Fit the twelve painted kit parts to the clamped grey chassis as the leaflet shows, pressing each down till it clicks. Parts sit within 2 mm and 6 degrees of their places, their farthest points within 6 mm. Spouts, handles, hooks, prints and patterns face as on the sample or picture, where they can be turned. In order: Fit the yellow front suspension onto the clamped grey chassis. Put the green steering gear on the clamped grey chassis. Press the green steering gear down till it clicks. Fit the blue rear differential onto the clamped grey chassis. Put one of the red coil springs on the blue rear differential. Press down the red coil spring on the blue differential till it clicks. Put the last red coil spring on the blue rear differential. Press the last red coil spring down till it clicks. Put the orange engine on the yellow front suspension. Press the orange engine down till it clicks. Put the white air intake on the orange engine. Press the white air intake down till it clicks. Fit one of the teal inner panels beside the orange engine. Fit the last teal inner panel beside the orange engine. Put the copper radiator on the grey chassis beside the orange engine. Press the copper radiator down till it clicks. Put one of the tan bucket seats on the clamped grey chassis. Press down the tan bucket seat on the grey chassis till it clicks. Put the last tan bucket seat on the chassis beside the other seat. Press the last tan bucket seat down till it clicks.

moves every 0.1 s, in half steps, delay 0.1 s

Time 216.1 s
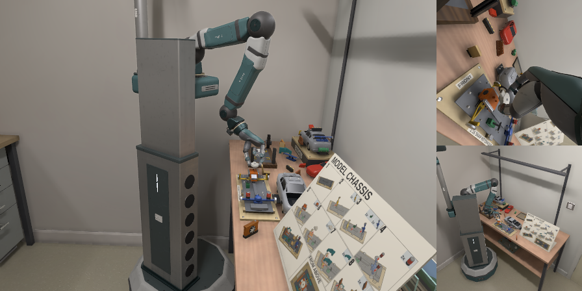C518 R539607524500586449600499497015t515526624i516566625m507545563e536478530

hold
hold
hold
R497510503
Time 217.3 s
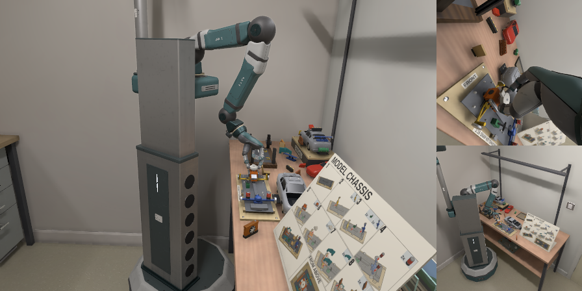C518 R538611525499586449600499497015t516526624i516566625m507545563e537483529

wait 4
Rt501509498i501491498
Rt500501500i500499500
Rt500498500i500502500
Rt500496500i500504500
Rt500493500i500508500m500499503
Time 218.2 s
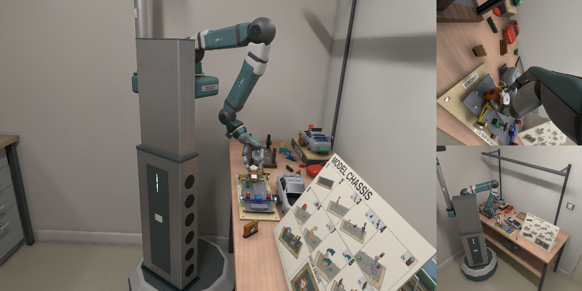C518 R538611525500586449600499497019t515523624i515569626m507545563e537483529

Rm500499506
Rt500497500m500498507
Ri500501500m499499507
hold
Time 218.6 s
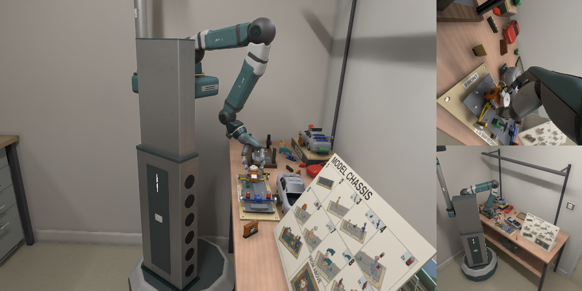C518 R538611525500586449600499497026t515518624i515576626m507543570e537483529

R500498500m500500503
R501496498504504498500
R500494497511512496500
R498490496519524493500
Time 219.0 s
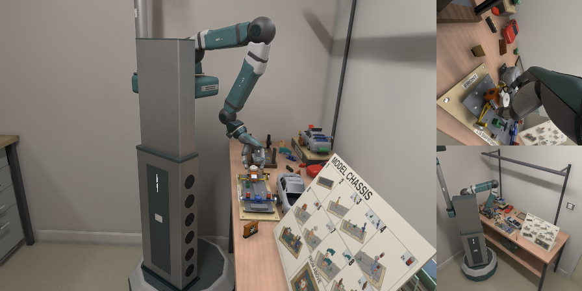C518 R538611524499588452600498492026t515518624i515576626m506543573e537481529

R500484494529534491500
R501484493533540489500
R501486493533542489500m500501501
R500492494526534491500
